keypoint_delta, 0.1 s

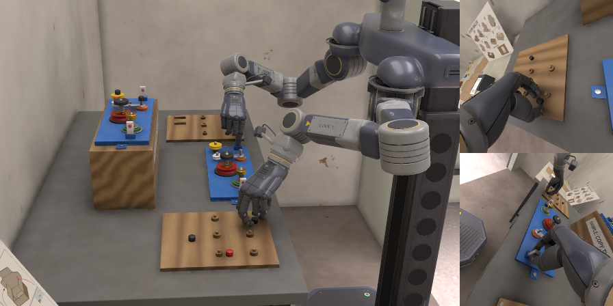R 36 661 1614, -2 100 -7, 3 -7 -100, 0, tips 15 37 124, 16 54 125, 7 45 62, -10 43 55, -22 42 51. L 71 678 1177, 1 100 0, 77 0 64, 25, tips 15 -27 124, 24 -67 125, 6 -67 125, -10 -40 66, -22 -39 60. Base. Camera 693, 1 40 92, 100 -2 0

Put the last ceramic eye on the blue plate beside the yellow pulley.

R500501499501500502501500502t501514495i503485494m500500500r500500500l500500500 L500500500t500500500i500501500m500500499r500500500l500500500 B500500500
